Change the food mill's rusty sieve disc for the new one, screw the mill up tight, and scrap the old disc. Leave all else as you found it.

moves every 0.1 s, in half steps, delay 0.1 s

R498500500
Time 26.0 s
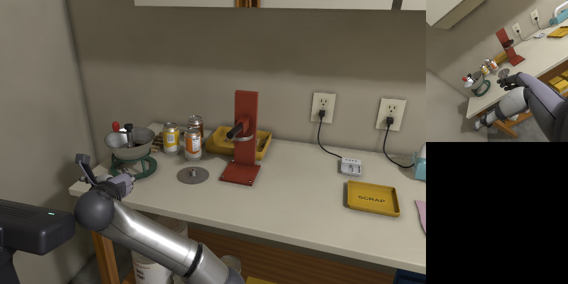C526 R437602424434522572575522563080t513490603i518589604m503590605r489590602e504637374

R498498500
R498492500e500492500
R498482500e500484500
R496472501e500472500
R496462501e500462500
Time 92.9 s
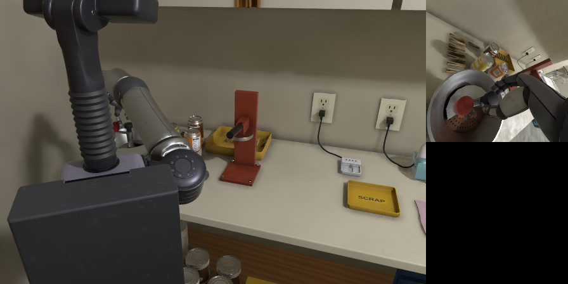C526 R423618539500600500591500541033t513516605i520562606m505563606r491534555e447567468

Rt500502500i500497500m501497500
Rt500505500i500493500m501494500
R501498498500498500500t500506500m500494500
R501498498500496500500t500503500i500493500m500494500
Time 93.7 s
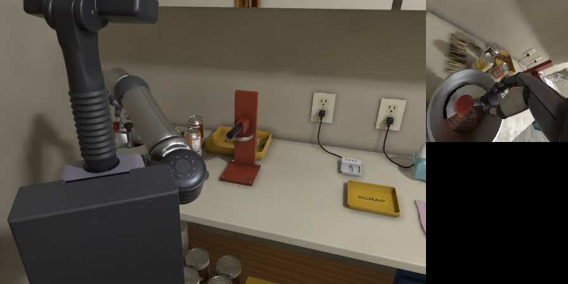C526 R423618539500600500590500544026t513519605i520557605m506557605r491534555e448566468

R500496498500416500500t501521494i499489497
R500498498500388500500r500500498
R501498498500366500500r500500498e607424482
R501498498500354500500
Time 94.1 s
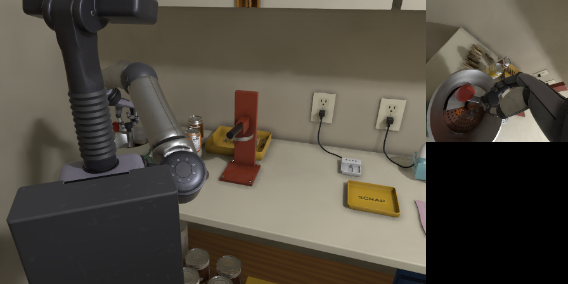C526 R423618539501600500566500575025t513519605i520557606m505557605r491534552e456556465

R499498496500346502500r500501498
R499498496500346502500e657514535
R499498496500350502500r500501498
R500498498500356502500
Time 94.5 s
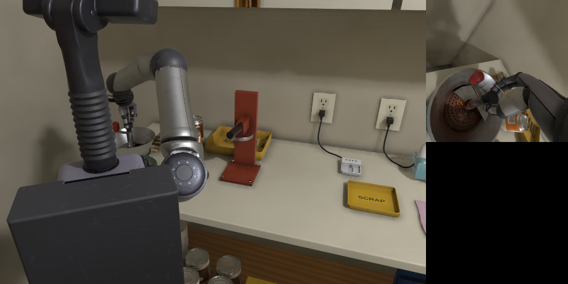C526 R423618539501600499501501600024t513519605i520557606m505556605r491534550e477549466

R501496498502360501500
R502496500502362501500t501520494r500501499
R502496500500360502500
R502496500500358502500
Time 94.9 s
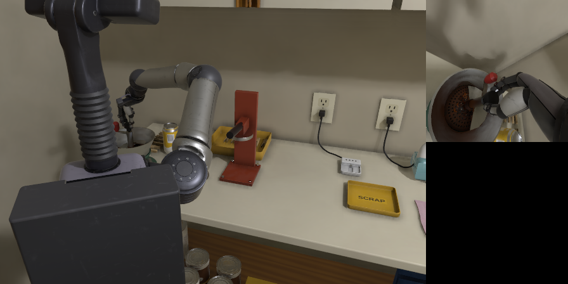C526 R423618538501600499423501564024t513520604i520557606m504557605r491535548e495564475

R502498500501368504500
R502496500501386504500
R501494498499424504500
hold
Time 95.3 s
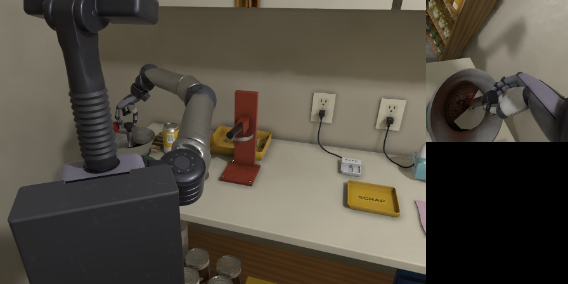C526 R423618539501600500400501505024t513520604i520557606m505557605r491536547e489578482

hold
hold
hold
R500494498t499520494i498488496
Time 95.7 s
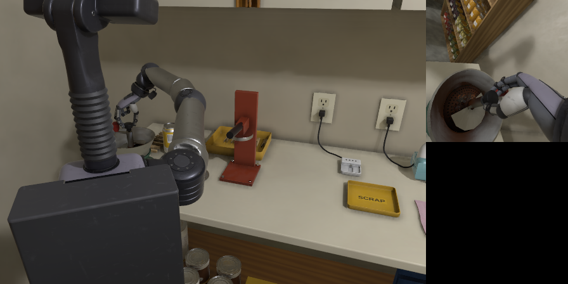C526 R423618539499600500402499480024t514520604i520558606m505557605r491536547e484581483

hold
R500494498502500500500
hold
hold
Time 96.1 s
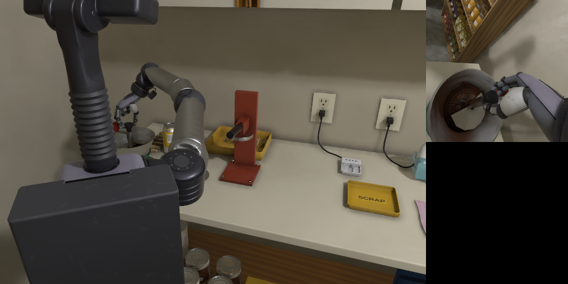C526 R423618539500600500402500480024t513520604i520558605m505557605r491536547e483581483

hold
R501496498500502500500t499514496i499491498m501494498
R501498498500504500500t500504499i500497499m500498499
R501498498500514500500t500499500i500501500m500501500
R501498498500526500500t500498500i500502500m499502500e534494498
